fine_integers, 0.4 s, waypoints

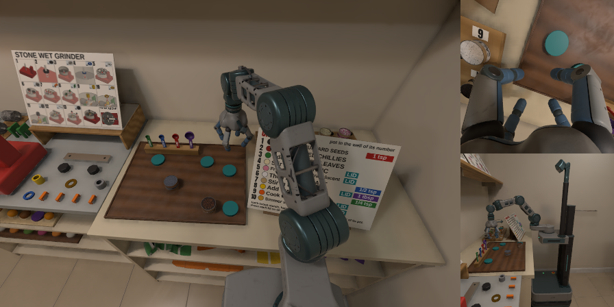R 638 213 960, 0 0 -100, 33 94 0, 74, tips 0 -47 157, 47 0 157, 0 47 157, -46 0 157. Base. Head 5 48. Camera 19 170 1566, 67 6 -74, 9 -100 0
63824,21348,95952,5260,30925,-5,7418,0,-4650,15695,4666,0,15724,0,4668,15718,-4600,0,15682,0,0,0,887,8369

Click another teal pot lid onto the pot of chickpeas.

59042,29958,94952,2727,31305,-29,7429,0,-4698,15692,4739,0,15718,0,4668,15709,-4685,0,15673,3,3,3,867,8362
